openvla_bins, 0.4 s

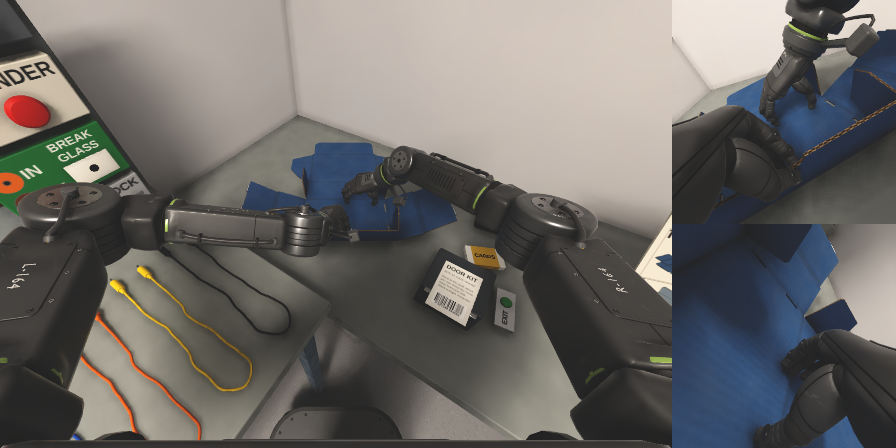R 71 -63 747, 2 44 90, -99 -14 9, 62, tips 10 3 104, 17 78 105, 3 78 105, -11 79 102, -23 80 90. L 21 19 618, 35 50 79, -5 85 -52, 0, tips 13 -33 104, 19 -42 104, 4 -43 105, -10 -44 100, -23 -43 91. Base. Head 0 50. Camera 544, 0 -65 -76

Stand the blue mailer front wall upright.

128 128 128 128 128 128 201 128 128 128 128 128 128 128 128 128 128 128 128 128 128 128 128 118 134 108 130 135 0 128 128 128 128 128 128 128 128 128 128 128 128 128 128 128 128 128 128 128 128
